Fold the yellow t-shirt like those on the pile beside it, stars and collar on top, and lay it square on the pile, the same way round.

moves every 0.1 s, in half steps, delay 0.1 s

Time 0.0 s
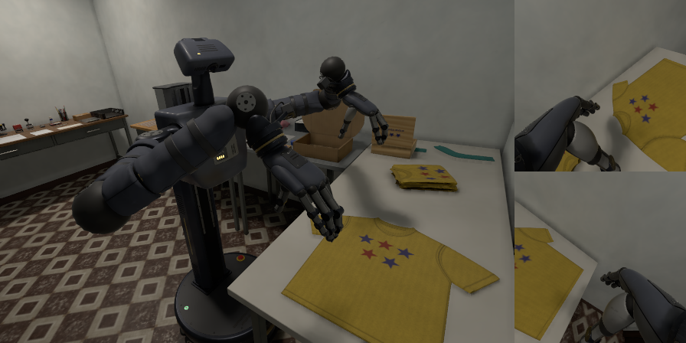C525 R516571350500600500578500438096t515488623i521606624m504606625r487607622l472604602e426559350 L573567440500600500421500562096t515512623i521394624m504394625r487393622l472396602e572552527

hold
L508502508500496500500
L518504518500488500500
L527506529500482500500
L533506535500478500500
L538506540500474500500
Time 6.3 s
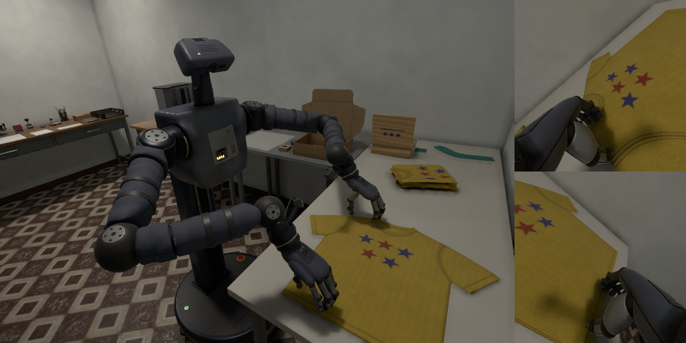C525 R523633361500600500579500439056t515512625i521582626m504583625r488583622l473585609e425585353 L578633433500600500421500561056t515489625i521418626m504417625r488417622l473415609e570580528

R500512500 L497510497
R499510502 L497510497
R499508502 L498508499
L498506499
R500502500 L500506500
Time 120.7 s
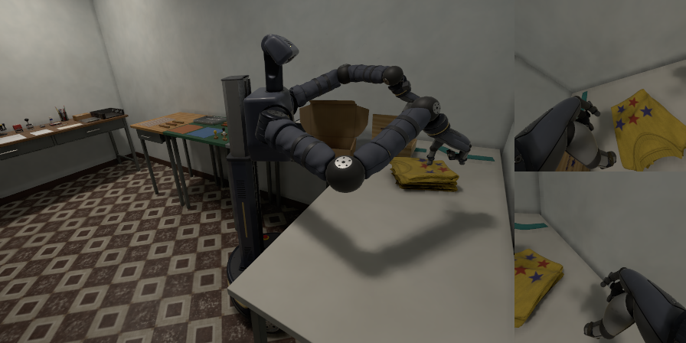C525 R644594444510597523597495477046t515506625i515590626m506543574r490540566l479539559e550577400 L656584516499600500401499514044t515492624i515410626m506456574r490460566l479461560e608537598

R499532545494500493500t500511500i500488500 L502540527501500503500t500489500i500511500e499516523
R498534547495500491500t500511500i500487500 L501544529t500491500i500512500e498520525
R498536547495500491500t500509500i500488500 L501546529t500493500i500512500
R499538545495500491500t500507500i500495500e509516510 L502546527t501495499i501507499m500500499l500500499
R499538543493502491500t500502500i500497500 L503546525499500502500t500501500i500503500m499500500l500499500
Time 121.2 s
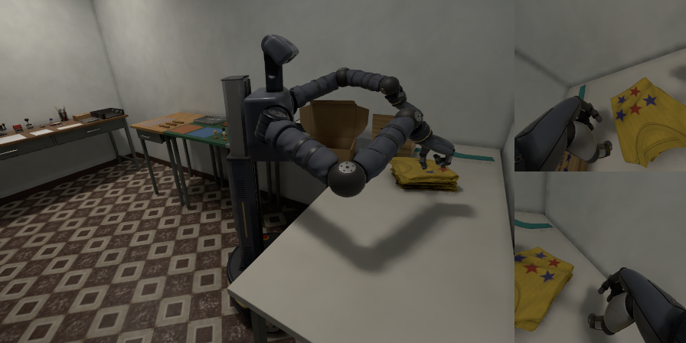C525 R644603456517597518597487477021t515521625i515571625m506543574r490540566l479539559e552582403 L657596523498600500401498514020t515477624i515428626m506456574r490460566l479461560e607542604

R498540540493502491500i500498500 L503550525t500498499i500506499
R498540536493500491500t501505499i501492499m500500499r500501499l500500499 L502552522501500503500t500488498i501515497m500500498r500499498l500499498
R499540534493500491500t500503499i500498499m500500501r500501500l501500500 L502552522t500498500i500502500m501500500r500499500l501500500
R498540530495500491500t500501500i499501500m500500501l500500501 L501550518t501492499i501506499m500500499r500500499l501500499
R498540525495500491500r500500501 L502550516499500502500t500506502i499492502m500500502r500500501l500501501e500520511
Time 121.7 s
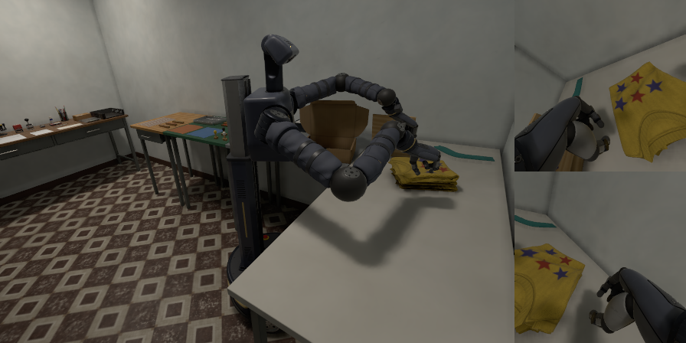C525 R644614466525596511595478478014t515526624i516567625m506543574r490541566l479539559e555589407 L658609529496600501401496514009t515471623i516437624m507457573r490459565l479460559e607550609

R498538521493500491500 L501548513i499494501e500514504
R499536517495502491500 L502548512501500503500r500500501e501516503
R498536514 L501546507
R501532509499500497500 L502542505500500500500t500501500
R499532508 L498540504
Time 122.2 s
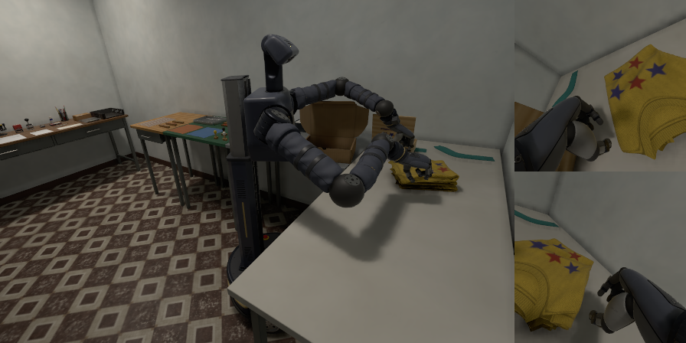C525 R644623470531595508593471478017t515524624i515569625m506543575r490540566l478539560e554595410 L658622532495600501401494514017t515475625i515431625m506456575r490460566l478461559e608555609

R500528506 L498536504
R500526504 L499534502
R501522503 L500530500
L500518500
hold
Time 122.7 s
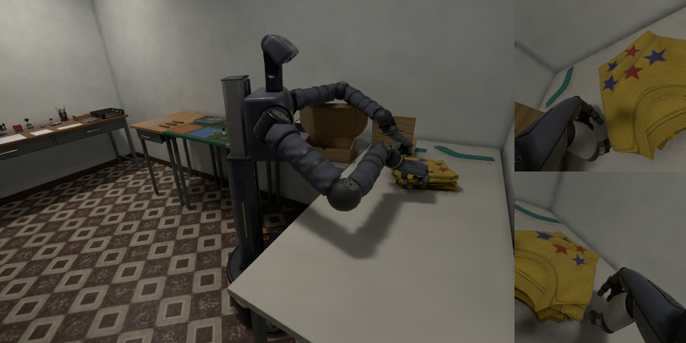C525 R644630471532595507593470479017t515524624i515569625m506543575r490540566l478539560e554598411 L658630533495600501401495514017t515476625i515431625m506456575r490460566l478461559e608559609

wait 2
R502500501
R501500503
R502500505 L498500499
R502500505 L500500496
R502500505 L499498493
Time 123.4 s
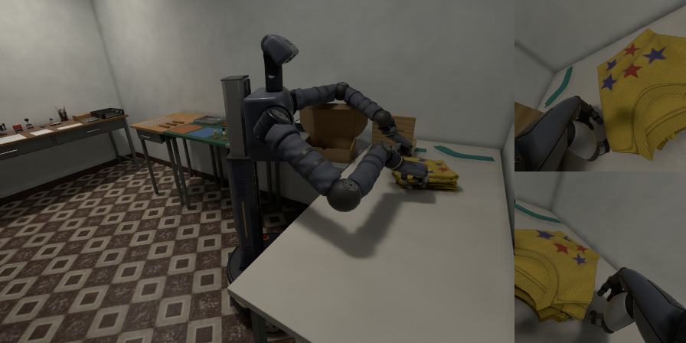C525 R644630472532595507593470479017t515524624i515569625m506543575r490540566l478539560e554599411 L658631532495600501401495514017t515476625i515431625m506456575r490460566l478461559e608559609

R503500508 L499498493
R502500510 L499498493
R502502510 L499498493
R502502510 L498498490
R502500510 L498498490
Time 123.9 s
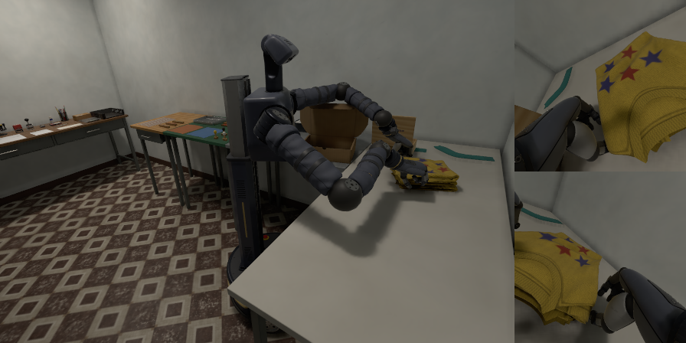C525 R645630474532595507593470479017t515524624i515569625m506543575r490540566l478539560e555599413 L657630530495600501401495514017t515476625i515431625m506456575r490460566l478461559e609559607

R502500510 L498500490
R502500510 L499500491
R502500510e509494504 L499500491
R502500510 L498500490
R502500510 L498500490
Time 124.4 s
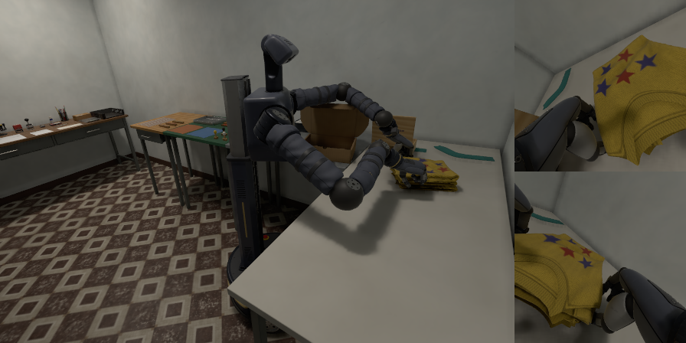C525 R645630476532595507593470478017t515524624i515569625m506543575r490540566l478539560e557599414 L657630528495600501401495514017t515476625i515431625m506456575r490460566l478461559e610559605

R503500508 L499500491
R503500508 L499500491
R503500508 L499500493e502492490
R501500507 L499500493e503492493
R501500507t503500500 L499500493
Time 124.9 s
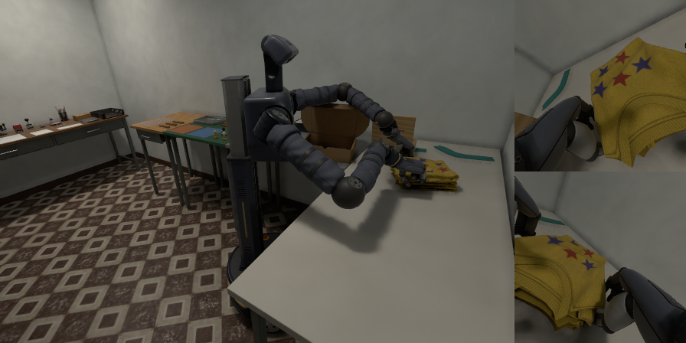C525 R646630478532595507593470478017t513524624i515569625m506543575r490540566l478539560e558600415 L656630526495600501401495514017t512476625i515431625m506456575r490460566l478461559e610559603

Rt504500500 Lt504500500
Rt505500500 Lt505500500
Rt506500500 Lt506500500
Rt506500500
Rt507500500i501500500 Lt507500500
hold
Rt507500500 Lt508500500
R499498502 L500500500
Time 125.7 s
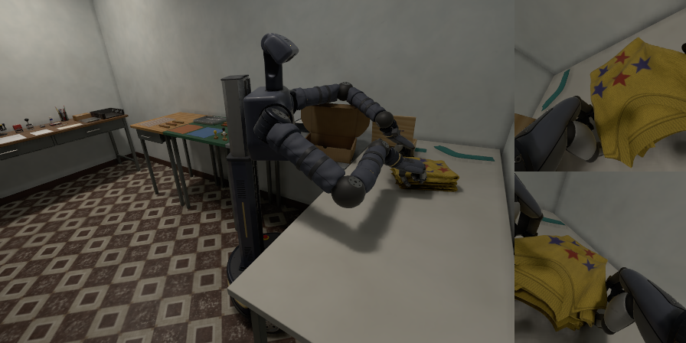C525 R646631478532595507593470479018t514524624i515569625m506543575r490540566l478539560e558599415 L656630525495600501401495514017t513476624i515431625m506456575r490460566l478461559e610558603

R500498500 L499500502
R499500497 L500500504t508500500
R498500495t502504500i500497500m500500499r500500499l501500499 L501500507
R497500492t500507499i500493499m500500497r500500497l501500497 L502500512
R496500490 L503500514t503500500
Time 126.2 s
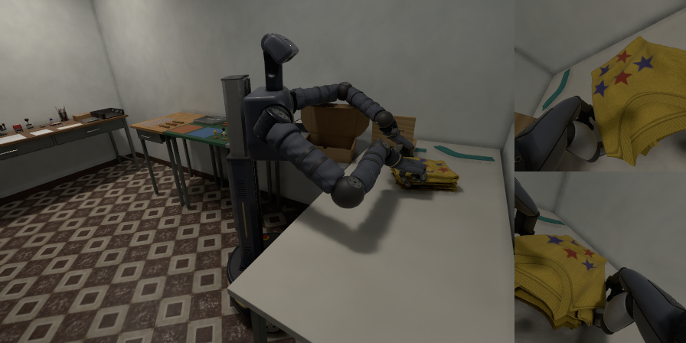C525 R645630477532595507593470479017t517524624i516569625m506543574r490540566l478539560e557599415 L657630526495600501401495514017t518476624i515431625m506456575r490460566l478461559e610558604

R496500488t499503500i500497500m500500497r500500497l501500497 L503500514t499500500
R499500487m500500497r500500497 L503500514t495500500
R499500487t499496501i499505501m499500500r499500500l500500501 L505500513t495500500
R498502488t499495501i499506501m500500502r500500502 L505502513t496500500
R498502490i499505500r500501503 L504502512
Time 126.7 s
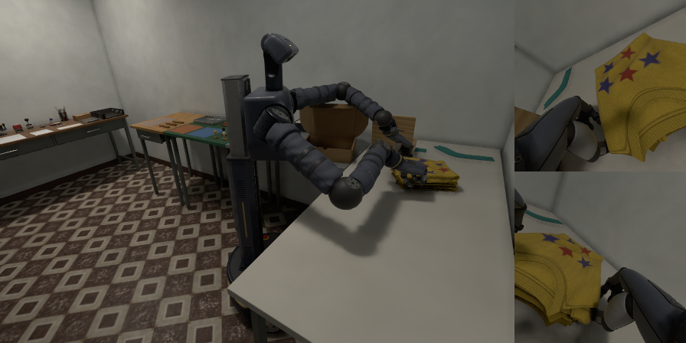C525 R645630474532595507593470478012t515528624i515566625m506543570r490540563l479539557e555598412 L657630530495600501401495514017t516476624i515431625m506456575r490460566l478461559e609558607

R499500493t500497500m500500502r500500502l500500502 L502502510
R500500496m500500502r500500502
hold
hold
hold
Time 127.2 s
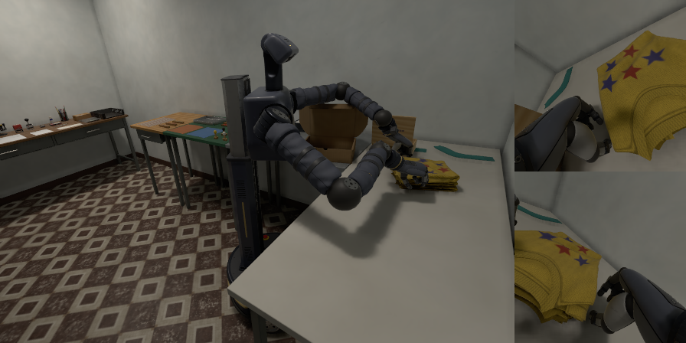C525 R644630472532595507593470479017t515524624i515569625m506543574r490540566l479539559e554598411 L658630531495600501401495514017t515476624i515431625m506456575r490460566l478461559e608559608

hold
L501500503
hold
R504500502
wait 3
R500494500503500499500 L499498502
R499488497507498499500 L499494502
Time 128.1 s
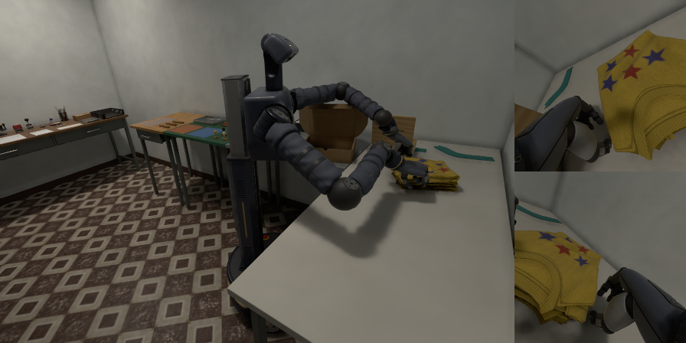C525 R644630472532594508593470478017t515524624i515569625m506543574r490540566l479539559e554598411 L658630531495600501401495514017t515476624i515431625m506456575r490460566l478461559e608558608

R499484497507498499500 L500490500
R500484500507498499500 L501490498
R501486503507496499500 L500492496
R500492504507498499500 L500496494
R502496505 L499498493
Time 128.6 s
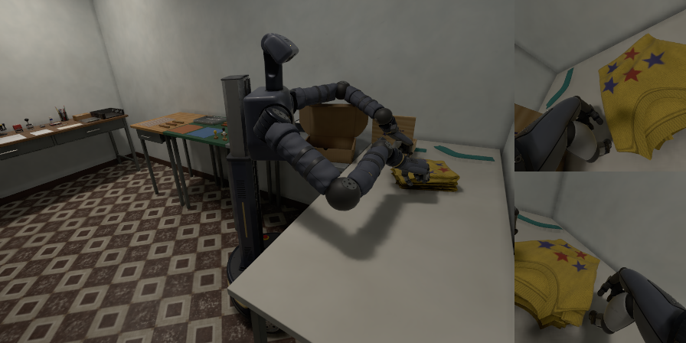C525 R644626473533593515593471478017t515524624i515569625m506543574r490540566l479539559e552597409 L657628531495600501401495514017t515476624i515431625m506456575r490460566l478461559e608558608

R501498507 L499500493
R503500508 L499500493
R502500510 L499500493
R502500510 L499500491
R504500512 L498500490
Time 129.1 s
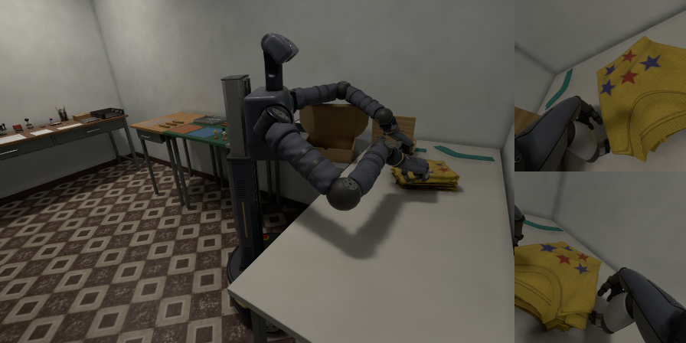C525 R645626475533593515593470478017t515524624i515569625m506543574r490540566l479539559e554597411 L657627529495600501401495514017t515476624i515431625m506456575r490460566l478461559e609558606

R504500512 L498500488
R504500512 L498500488
R503500514 L498500488
R503500514 L496500488
R501502513 L496500488
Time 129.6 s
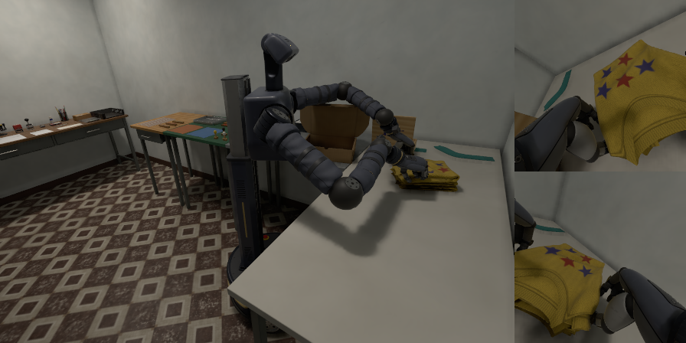C525 R646626478533593515593470478017t515524624i515569625m506543574r490540566l479539559e556598413 L656627526495600501401495514017t515476624i515431625m506456575r490460566l478461559e610558604

R502502512 L498502490e503492488
R502502512 L498502490e503492488
R504500512 L496500488t504500501e503498488
R504500512t506500501e510494506 L496500488t506500501
R504502512t507500501 L496500488
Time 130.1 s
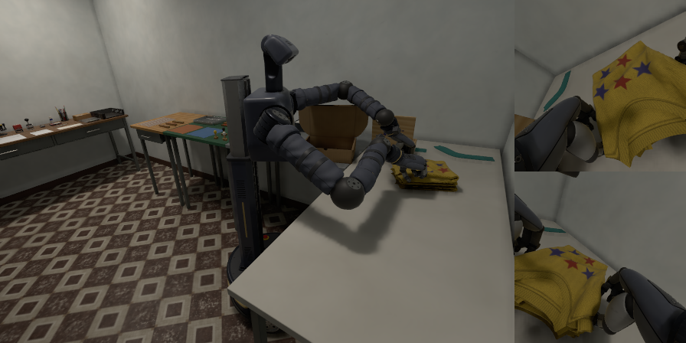C525 R646626480533593515593470478017t509525624i515569625m506543574r490540566l479539559e557599414 L656627524495600501401495513017t510475624i514431625m506456575r490460566l478461559e610557602

Rt510499501 L496502488t508501501
Rt511499501 Lt509501501
Rt513499501 Lt510501501i501500500
Rt514499501 Lt511501500
Rt514499501 Lt512501500
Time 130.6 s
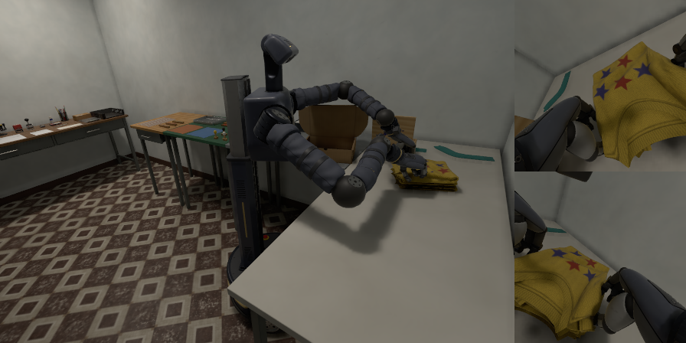C525 R646626480533593514593470478017t510525624i515569625m506543574r490540566l479539559e558598415 L656627523495600502401495513017t510475624i515431625m506456575r490460566l478461559e610556601

Rt514497501i500501500 Lt513502500
R500506504t514488500i500510500 L498502495t514511500i501490500
R500506496502500501500t508476499i500518500 L501502503t510521499i500482500
R498504490t504466498i500524500 L501502509t506530499i500476500
R495504487t501462496i500521500 L503502514t495523500i500476499
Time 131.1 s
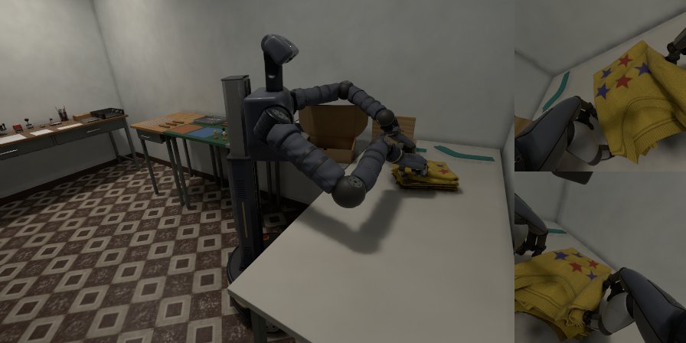C525 R646625480533593516593471478041t528509624i515587626m506543574r490540566l479539559e558598414 L656627524495600501401495514046t525496624i515413626m506456575r490460566l478461559e610557602

R495508485t498465493i500515499 L504500517t491516499i500482498
R496508483t493476492i501511498 L504500517t492507499i500490498
R497498481t490499500 L504498517
R494494482t490510504 L504496517
R494492482i500501500 L503494519
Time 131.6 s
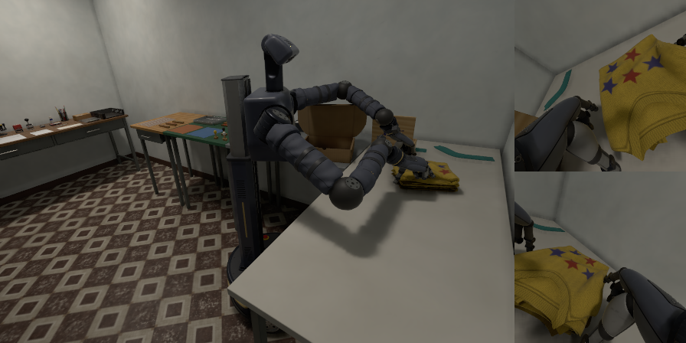C525 R645626476533593516593471478079t518481620i516606624m506543574r490540566l479539559e555598411 L657627528495600501401495514071t516512623i515395624m506456575r490460566l478461559e609557605

R497492481t497507503 L504492517
R498490484 L504488512
R498486488501500503500 L501484507
R498482488500500504500 L500480504
R497480486502500505500 L501478503
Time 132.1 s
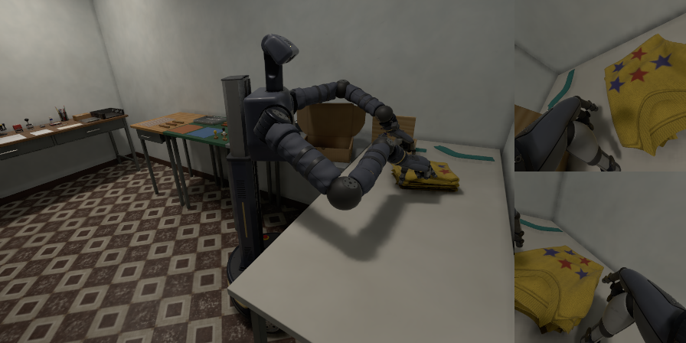C525 R645623472531594516594472478071t515488623i516604624m506543574r490540566l479539559e553595409 L657624531495600501401495514071t516512623i515395624m506456575r490460566l478461559e608555608

R497478481502500505500 L500472500499500497500
R498474478502500505500 L500468500
R497468475501500507500 L499462497
R498466473501500507500 L500458496
R498462469503500508500 L499454491501500498500e498472495
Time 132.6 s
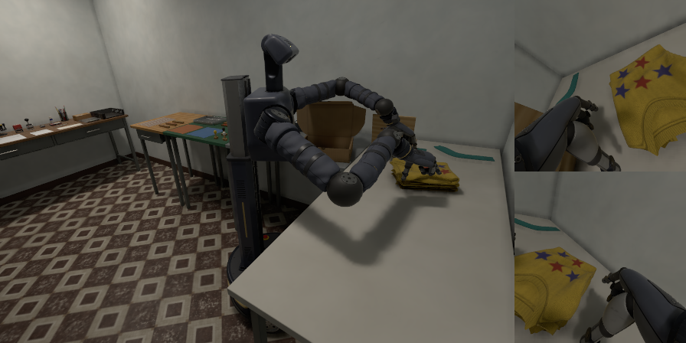C525 R644616467527595518595478478071t515488623i516604624m506543574r490540566l479539559e552591406 L657616531496600500401496514071t516512623i515395624m506456575r490460566l478461559e607553609

R498460462503500508500 L498450488
R500458459503500508500e491464481 L496446483
R500456459503500508500 L497444481
R500456459501500507500 L498446480499500497500
R501458457501500507500 L498444478
